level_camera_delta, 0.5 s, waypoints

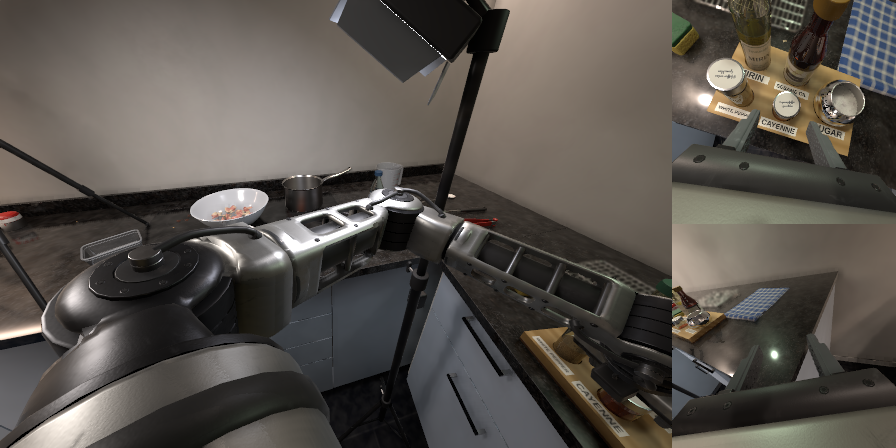R 473 346 -444, 75 31 58, 61 0 -79, 62. L 426 373 150, 57 82 13, 22 0 -98, 66. Base. Head 55 32. Camera 477, 0 53 85, 100 0 0

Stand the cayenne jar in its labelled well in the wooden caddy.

R500500500 L437451494500500501500 B500500500
